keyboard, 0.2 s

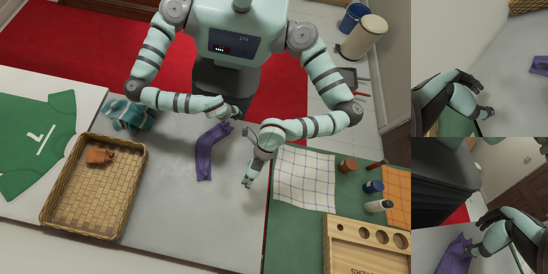R 153 823 469, 0 100 0, 90 0 43, 42, tips 13 12 105, 18 67 105, 3 67 105. L 197 771 210, 0 100 0, 34 0 94, 40, tips 12 -13 105, 18 -65 106, 3 -66 106. Base. Camera 883, 6 91 42, 100 -6 0

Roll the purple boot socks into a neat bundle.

R> q1 x1
